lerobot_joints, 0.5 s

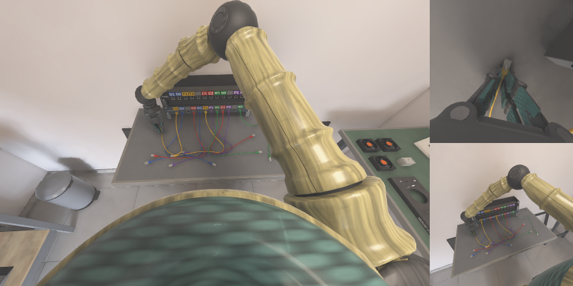R joints 111 -14 44 77 -50 -50 53, 716 279 18, 0 0 -100, 26 -97 0, 11. Torso joints 735. Base. Head -3 54. Camera 123 -4 673, 59 -3 -81, -5 -100 0
{"j1.pos": 111.0, "j2.pos": -14.4, "j3.pos": 44.4, "j4.pos": 77.3, "j5.pos": -49.9, "j6.pos": -50.5, "j7.pos": 53.2, "grip.pos": 10, "t1.pos": 734.5, "forward.pos": 0.0, "left.pos": 0.0, "turn_left.pos": 0.0, "pan.pos": -2.8, "tilt.pos": 53.9}

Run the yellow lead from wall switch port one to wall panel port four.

{"j1.pos": 122.2, "j2.pos": -8.9, "j3.pos": 45.3, "j4.pos": 87.8, "j5.pos": -48.5, "j6.pos": -48.8, "j7.pos": 60.6, "grip.pos": 0, "t1.pos": 733.0, "forward.pos": 0.0, "left.pos": 0.0, "turn_left.pos": 0.0, "pan.pos": -2.7, "tilt.pos": 53.8}
